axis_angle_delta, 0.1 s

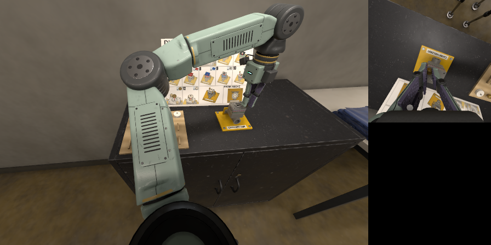R 651 -247 118, 0 0 -100, -42 91 0, 10. Camera 237 -1 422, 71 -1 -71, -2 -100 0

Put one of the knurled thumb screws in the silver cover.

position: 0.0 0.0 -0.5; rotation: -0.99 -0.14 0.08 0.1; gripper: 0.7
